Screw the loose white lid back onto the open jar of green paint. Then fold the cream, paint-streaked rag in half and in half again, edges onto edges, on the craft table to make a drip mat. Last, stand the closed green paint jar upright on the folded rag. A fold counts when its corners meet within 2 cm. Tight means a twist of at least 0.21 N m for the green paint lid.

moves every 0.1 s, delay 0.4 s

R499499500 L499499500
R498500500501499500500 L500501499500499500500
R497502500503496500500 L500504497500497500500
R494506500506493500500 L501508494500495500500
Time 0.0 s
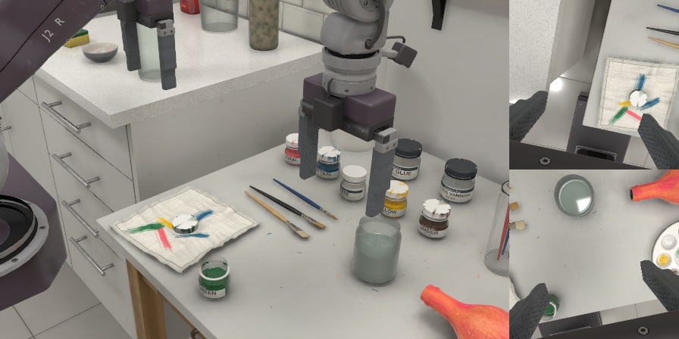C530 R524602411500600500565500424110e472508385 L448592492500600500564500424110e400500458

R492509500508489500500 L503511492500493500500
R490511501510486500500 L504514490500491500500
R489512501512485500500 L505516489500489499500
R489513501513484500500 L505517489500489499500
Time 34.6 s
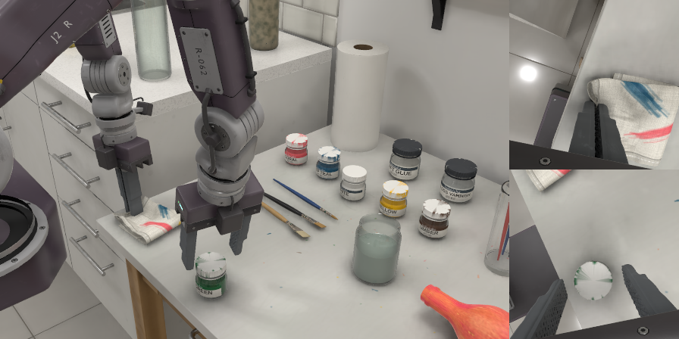C530 R479637420486596526589500546067e471511392 L438653473508599492574489434002e417524468

hold
hold
L502494497
L506486494501500500500
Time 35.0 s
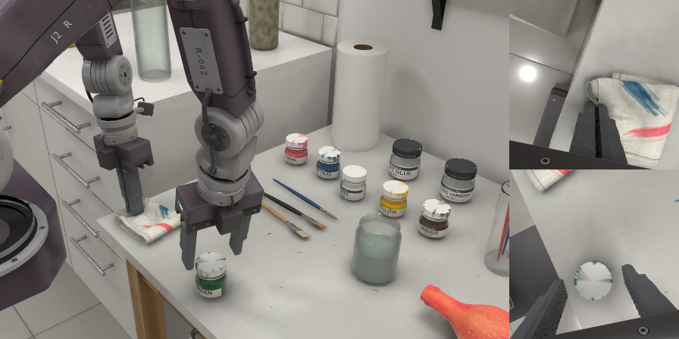C530 R479637420486596526589500546067e471511392 L439653472508599492574489434002e418524468

L512478488
L518473484
L521474481
L521481482
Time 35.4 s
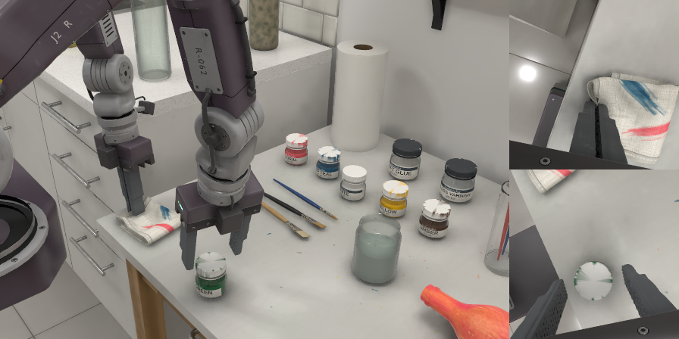C530 R479637420486596526589500546067e471511392 L440650471508599493574489434002e418522466

L511496491
L500510501
R499500500 L490518509
L486519512500499500500
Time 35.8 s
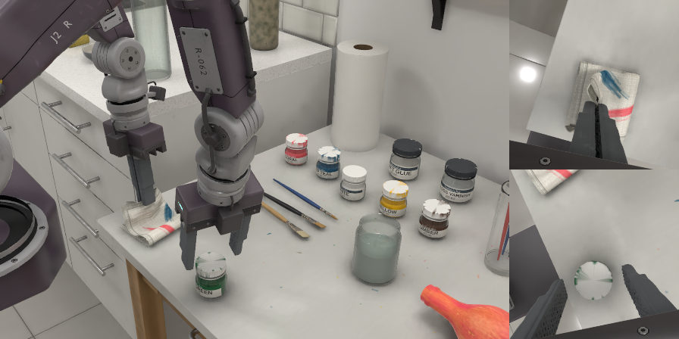C530 R479637420486596526589500546067e471511392 L448640464508599494574490434002e417515457

L487515510
L490510507
L494505503
hold
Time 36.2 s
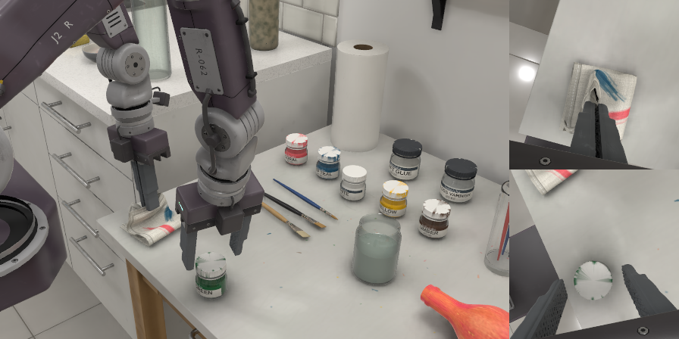C530 R479637420486596526589500546067e471511392 L446647467508599493575489434002e419520461

hold
hold
L502488498499500499500
L505477496498501498500
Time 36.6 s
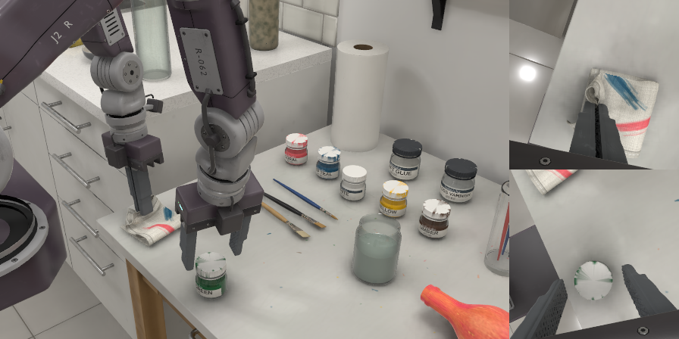C530 R479637420486596526589500546067e471511392 L444649468508599493575490434002e419522463

L510468490497501496500
L516464484496500495500
L525467476495500495500
L531476471495500496500
L533487470496500496500
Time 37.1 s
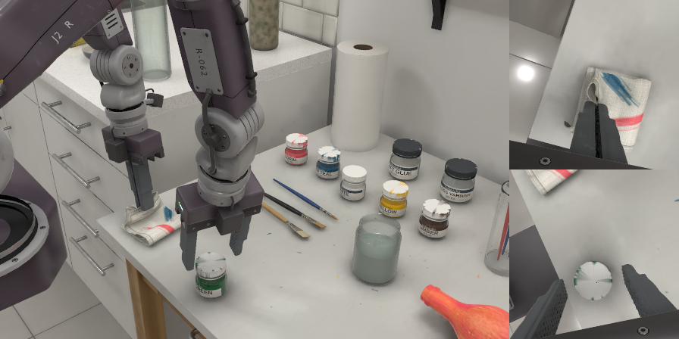C530 R479637420486596526589500546067e471511392 L445643467510599492574487434002e416515461

L530496474496500497500
L519502483
L507505493
L492510507501500500500
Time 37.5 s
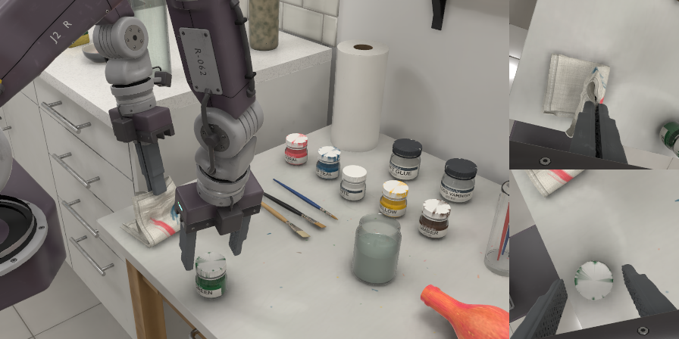C530 R479637420486596526589500546067e471511392 L456632457516598486573479435002e415511453

L480514518502500501500
L472518524503500503500
L470522525504500504500
L473522523504500504500
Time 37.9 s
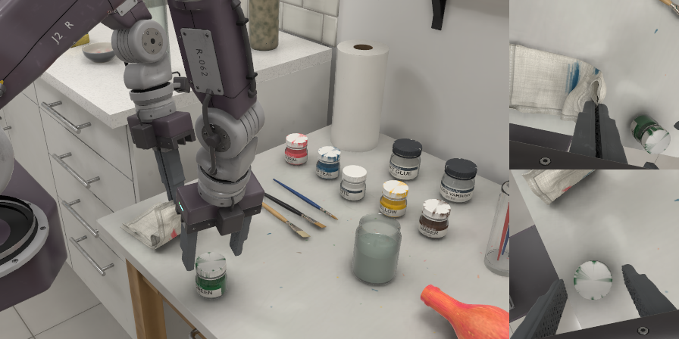C530 R479637420486596526589500546067e471511392 L463633452517597484573476435002e418513452

L477520519504500504500
L483515513504500504500
L489510508504500503500
L494505504
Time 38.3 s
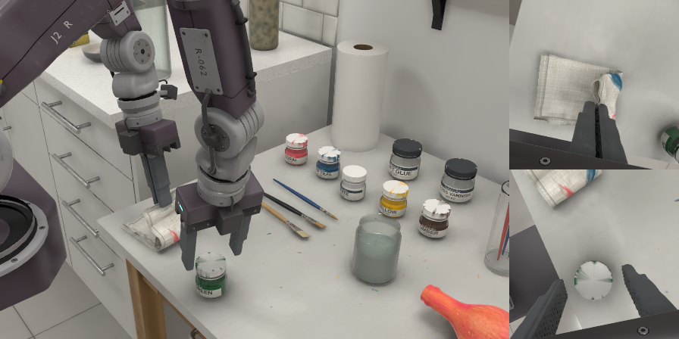C530 R479637420486596526589500546067e471511392 L452641461514598487573481435002e418517459

L497501501
hold
hold
hold
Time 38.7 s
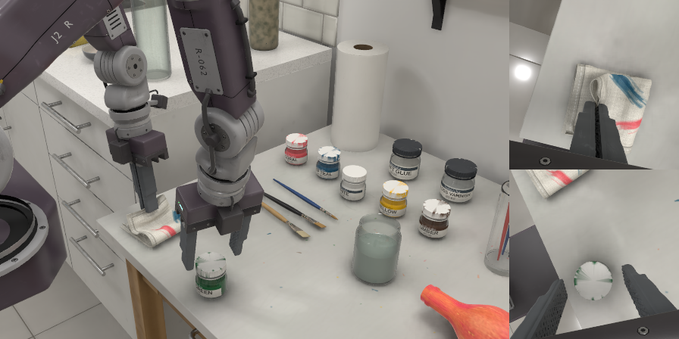C530 R479637420486596526589500546067e471511392 L446647467509599492574488434002e419520461

L496502502498499499500
L492505505497499498500
L491507505497500497500
L493507505497500496500
L495505503
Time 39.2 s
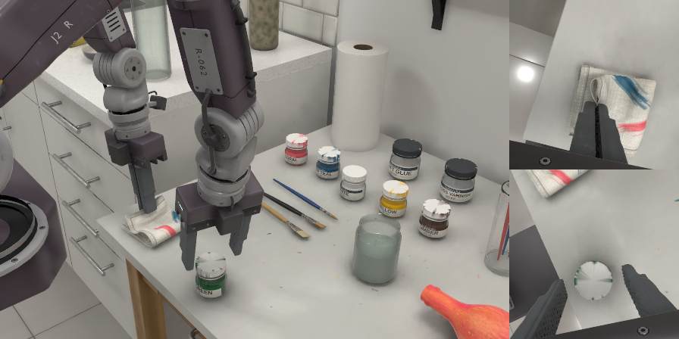C530 R479637420486596526589500546067e471511392 L446647467509599492574488434002e419520462

L497503502499500498500
hold
hold
L499500499
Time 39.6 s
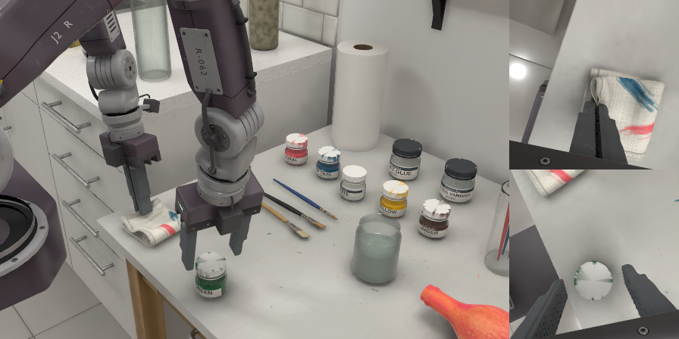C530 R479637420486596526589500546067e471511392 L443650469513598488574482435002e417522467

hold
hold
hold
R499503498500500500497 L499499500499500500524
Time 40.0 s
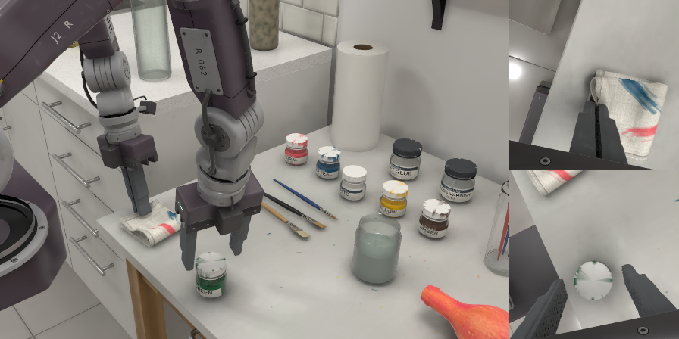C530 R479637420486596526589500546067e471511392 L443651469514598487574481435002e417523468

R499507497501500500495
R499511497 L498499501
R498513499 L497497501500500499500
R498512501 L497492501
R498508501500500499460 L495486502
